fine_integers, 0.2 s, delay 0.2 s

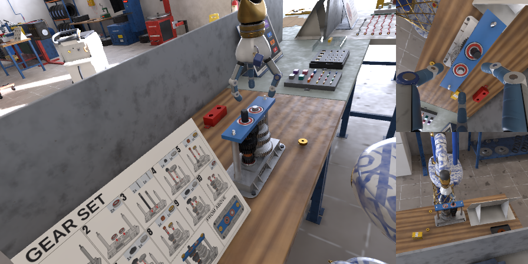R 498 -31 265, 2 -1 -100, 100 3 2, 79, tips 0 -48 146, 43 25 146, -40 23 147. Base. Camera 230 541 555, 56 -63 -54, -81 -57 -17
49839,-3139,26481,21731,22453,124,7928,0,-4763,14647,4268,2481,14648,-3970,2308,14656,0,0,0

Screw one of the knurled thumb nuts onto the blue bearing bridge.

46658,-7925,24898,20094,23897,47,4723,0,-3131,14651,2669,1527,14654,-2681,1535,14662,1,1,0
